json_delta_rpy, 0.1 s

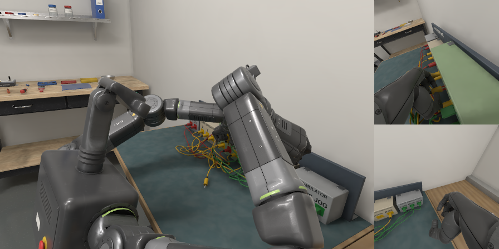R 441 -314 271, 39 27 -88, 57 -83 0, 13, tips 17 27 106, 18 67 108, 6 44 75, -10 40 67, -21 39 60. L 701 74 83, 35 -5 -93, -14 -99 0, 2, tips 17 -35 105, 18 -58 107, 6 -45 63, -10 -43 56, -22 -42 50. Base. Camera -39 -573 531, 57 74 -35, 79 -61 2

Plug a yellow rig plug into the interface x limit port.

{"left": {"position": {"x": 2.3, "y": -1.0, "z": -0.4}, "rotation": {"roll": 0.0, "pitch": 0.0, "yaw": 0.4}, "grip": 0.00, "thumb": {"thumb_x": 0.4, "thumb_y": -2.1, "thumb_z": -1.6}, "index": {"index_x": 0.5, "index_y": 2.0, "index_z": -1.5}}}
